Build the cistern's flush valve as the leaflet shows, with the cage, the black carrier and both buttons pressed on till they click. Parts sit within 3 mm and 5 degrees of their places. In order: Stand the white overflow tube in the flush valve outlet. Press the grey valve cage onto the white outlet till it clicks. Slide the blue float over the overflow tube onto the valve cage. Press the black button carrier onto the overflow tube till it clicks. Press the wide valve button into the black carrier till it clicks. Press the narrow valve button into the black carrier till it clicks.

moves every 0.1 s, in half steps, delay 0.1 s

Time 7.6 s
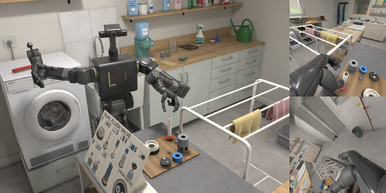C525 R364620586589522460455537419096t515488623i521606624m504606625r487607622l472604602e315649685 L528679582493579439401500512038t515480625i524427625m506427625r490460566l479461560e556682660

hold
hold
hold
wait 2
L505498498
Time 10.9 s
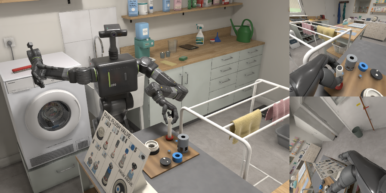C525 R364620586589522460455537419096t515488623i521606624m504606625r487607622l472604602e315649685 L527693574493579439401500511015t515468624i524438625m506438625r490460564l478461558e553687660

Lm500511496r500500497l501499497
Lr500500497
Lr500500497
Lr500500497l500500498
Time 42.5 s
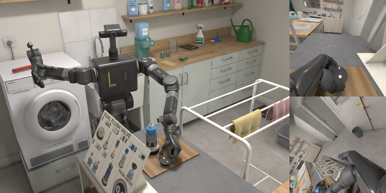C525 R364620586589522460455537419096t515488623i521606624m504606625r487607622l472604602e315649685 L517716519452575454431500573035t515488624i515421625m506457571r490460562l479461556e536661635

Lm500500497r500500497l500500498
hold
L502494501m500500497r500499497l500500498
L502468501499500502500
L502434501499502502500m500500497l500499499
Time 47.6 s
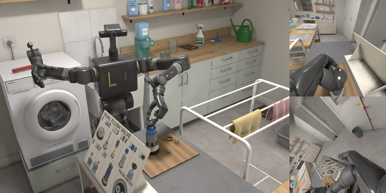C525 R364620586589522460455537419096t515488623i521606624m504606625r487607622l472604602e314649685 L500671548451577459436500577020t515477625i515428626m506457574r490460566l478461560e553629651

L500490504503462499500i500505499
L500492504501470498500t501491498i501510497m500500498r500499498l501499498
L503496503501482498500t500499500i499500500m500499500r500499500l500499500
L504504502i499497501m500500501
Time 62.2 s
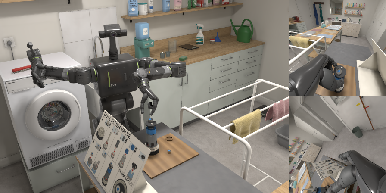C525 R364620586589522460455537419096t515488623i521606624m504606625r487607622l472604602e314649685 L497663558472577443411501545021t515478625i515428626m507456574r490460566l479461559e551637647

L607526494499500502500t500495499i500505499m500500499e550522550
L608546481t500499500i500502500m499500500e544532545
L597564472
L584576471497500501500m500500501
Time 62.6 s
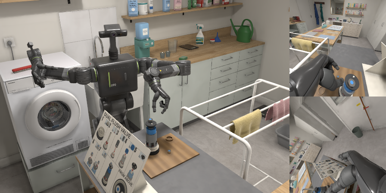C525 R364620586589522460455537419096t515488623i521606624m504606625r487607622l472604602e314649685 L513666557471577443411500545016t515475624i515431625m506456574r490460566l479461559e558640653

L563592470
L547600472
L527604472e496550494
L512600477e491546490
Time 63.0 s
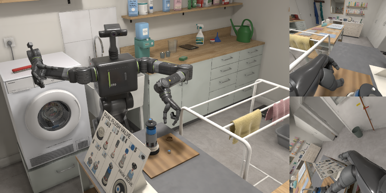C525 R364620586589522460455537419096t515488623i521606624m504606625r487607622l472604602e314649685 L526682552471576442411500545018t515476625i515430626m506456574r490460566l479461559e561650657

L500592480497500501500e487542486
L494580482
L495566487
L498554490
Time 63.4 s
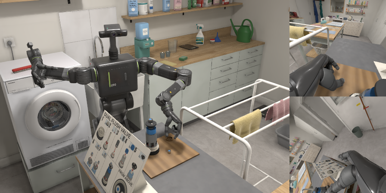C525 R364620586589522460455537419096t515488623i521606624m504606625r487607622l472604602e314649685 L526700547470575441411500545018t515477625i515430626m506456574r490460566l479461559e559658654

L500532496
hold
hold
hold
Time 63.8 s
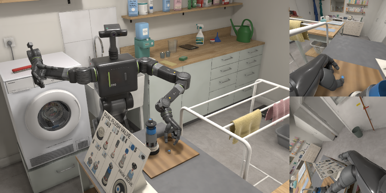C525 R364620586589522460455537419096t515488623i521606624m504606625r487607622l472604602e314649685 L526707546471575441411500545018t515477625i515430626m506456574r490460566l479461559e557663653

hold
L498520490
L494542482
L492556479e476524479
L494548482
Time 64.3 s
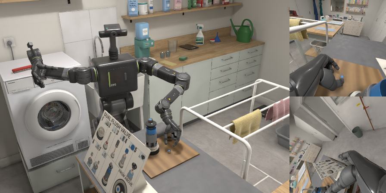C525 R364620586589522460455537419096t515488623i521606624m504606625r487607622l472604602e314649685 L525710545470575441411500545018t515477625i515430626m506456574r490460566l479461559e556665652

L497532488500498500500
L499520493
L499508497
hold
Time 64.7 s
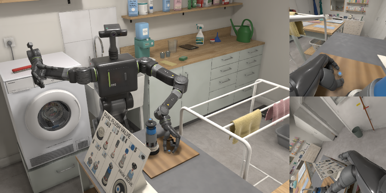C525 R364620586589522460455537419096t515488623i521606624m504606625r487607622l472604602e314649685 L524717542471576441410500545018t515477625i515430626m506456574r490460566l479461559e553668650

hold
Lt500496500i500503500
Lt500494500i500505500
Li500506500
Lt500495500i500506500
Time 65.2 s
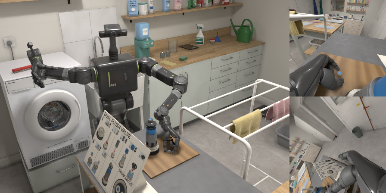C525 R364620586589522460455537419096t515488623i521606624m504606625r487607622l472604602e314649685 L523718542471576441410500544014t515473625i515433626m506456574r490460566l479461559e552668649

Lt500495500i500506500
Li501506500
Lt500499499i500503499
Lt500493497i501508497m500500499r500500499l500500499
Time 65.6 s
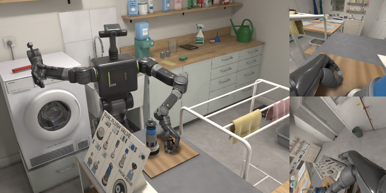C525 R364620586589522460455537419096t515488623i521606624m504606625r487607622l472604602e314649685 L523718542471576441410500544007t515469625i515438626m506456574r490460566l479461559e552668649

Lt501486495i502513495m500500497r500500497l500500497
Lt502483495i503515495l501500497
Lm500500497r500500497
Li502514495m500500497r500500497l501499498
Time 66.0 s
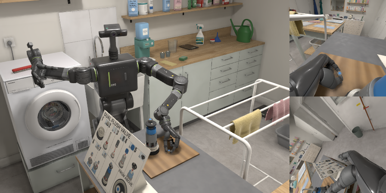C525 R364620586589522460455537419096t515488623i521606624m504606625r487607622l472604602e314649685 L524718542471576441410500544005t515468624i516440625m507456572r490460563l479461557e552668649

Lm500500497l500500498
Lm500500497r500500497l500500498
Lm500500497l500500498
Lm500500497r500499497l500499498
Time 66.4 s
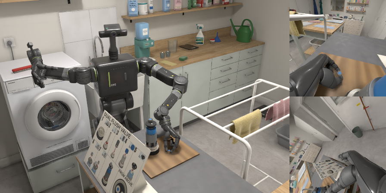C525 R364620586589522460455537419096t515488623i521606624m504606625r487607622l472604602e314649685 L524718542471576441410500544005t515468624i516440625m507456568r490460560l479460554e552668649

L502484501
L503454499m500500497l500499498
L503420499499496502500
L500396500502490501500m500499497r499499499l500499499e504446491
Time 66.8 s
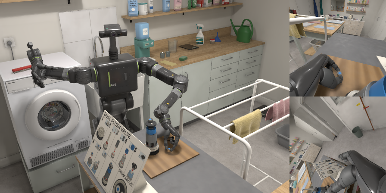C525 R364620586589522460455537419096t515488623i521606624m504606625r487607622l472604602e314649685 L524713542471575441410500544005t515468624i516440625m507456565r490459557l478459552e553667650

L495384502502482501500e496438483
L486378503500478500500e485434474
L475384502500476500500r500498499e477440473
L463384504500476500500e464440463
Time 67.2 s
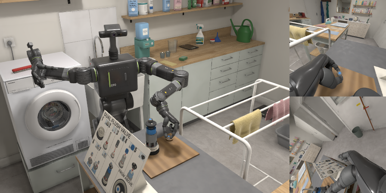C525 R364620586589522460455537419096t515488623i521606624m504606625r487607622l472604602e314649685 L522689542479575438405500532006t515468624i516440625m507455563r490458556l478458551e552654646

L455392504502476501500e457444462
L445400507502476501500e449446461
L440420507500480500500e445452461
L434444507500484500500
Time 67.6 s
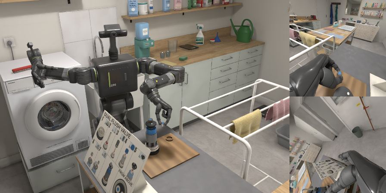C525 R364620586589522460455537419096t515488623i521606624m504606625r487607622l472604602e314649685 L513672543487576436402499519006t515468624i516440625m507455563r490457556l478458551e546646641

L440478507500488500500
L447502506
L463512504500496500500
L482512501
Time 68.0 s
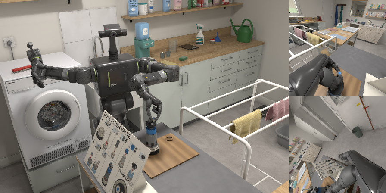C525 R364620586589522460455537419096t515488623i521606624m504606625r487607622l472604602e314649685 L502668545492576435401500512006t515468624i516440625m507455563r490457556l478458551e537642635

hold
hold
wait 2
L500504500502500501500
L497508501504500500500
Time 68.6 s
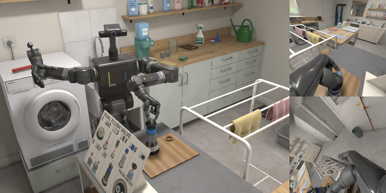C525 R364620586589522460455537419096t515488623i521606624m504606625r487607622l472604602e314649685 L501669545492576435401500512006t515468624i516440625m507455563r490457556l478458551e535643634

L497512501
L500512500503500499500
L504510500
L504508500
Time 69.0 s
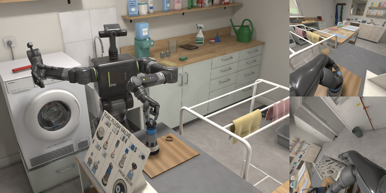C525 R364620586589522460455537419096t515488623i521606624m504606625r487607622l472604602e314649685 L500672545492577437401500512006t515468624i516440625m507455563r490457556l478458551e534644634

hold
hold
hold
Lt500492498i501508498
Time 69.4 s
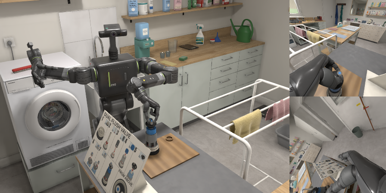C525 R364620586589522460455537419096t515488623i521606624m504606625r487607622l472604602e314649685 L500672545492577437401500512006t516468624i516440625m507455563r490457556l478458551e534644634

Lt499500500i500501500
Lt500501500i500499500
Lt500501500i500499500
Lt501502500i500498500
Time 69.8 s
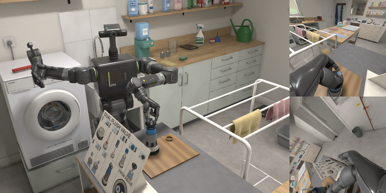C525 R364620586589522460455537419096t515488623i521606624m504606625r487607622l472604602e314649685 L500673545492577437401500512009t516470624i515438626m507455563r490457556l478458551e534644634

Lt501502500i500497500
Lt500503500i499496500
Li500497500m500500502r500501502l500501501
Lm500503504r500503503l500502504
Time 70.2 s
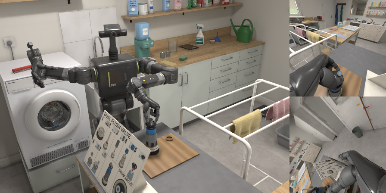C525 R364620586589522460455537419096t515488623i521606624m504606625r487607622l472604602e314649685 L500673545492577437401500512012t516472624i515435626m507455563r490457556l478458551e534644634

Lt499501500m500501505r500501505l500501503
L502500501i500499500m500501508r500501503l501501506
Lr500500502
L502494501m499500505r500500502l501501504
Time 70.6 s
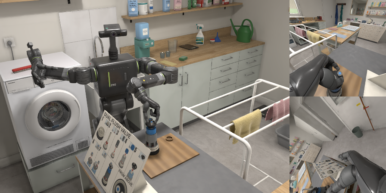C525 R364620586589522460455537419096t515488623i521606624m504606625r487607622l472604602e314649685 L500673545492577437401500512014t515473624i515433626m507457570r490459561l478460557e534644634

L502482501r500500502
L495476502m500500502r500500502
L482478506r500500502
L475488509r500500502
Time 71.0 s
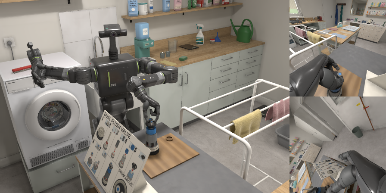C525 R364620586589522460455537419096t515488623i521606624m504606625r487607622l472604602e314649685 L500670545492577437401500512014t515474624i515432626m506457573r490459563l479461559e534643634

L473494508r500500502e485492494
L482500506e489492495
L492506503r500500501
L499510502
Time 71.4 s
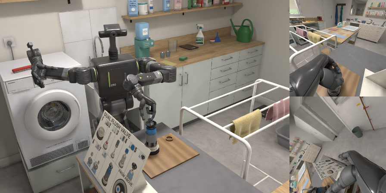C525 R364620586589522460455537419096t515488623i521606624m504606625r487607622l472604602e314649685 L495669547492577437401500512014t515474624i515432626m507457574r490459565l479461559e531641632

L502512501
L503514499
L503518499
L503518499i499500500
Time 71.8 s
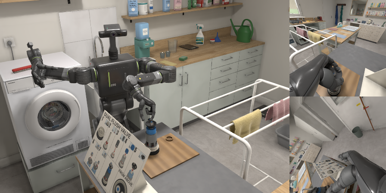C525 R364620586589522460455537419096t515488623i521606624m504606625r487607622l472604602e314649685 L495670547492577436401500512014t515474624i516433626m507457574r490459566l479461559e531642632

hold
hold
L503504499i498499500
L501492498
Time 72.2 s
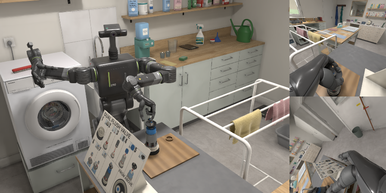C525 R364620586589522460455537419096t515488623i521606624m504606625r487607622l472604602e314649685 L495670547493576436401501512014t515474624i516433625m507457574r490459566l479461559e531642632

L501484498i498499500
L502478501t500503500i498497500
L505468513t500508500i500492500
L506460527t500513500i500487500
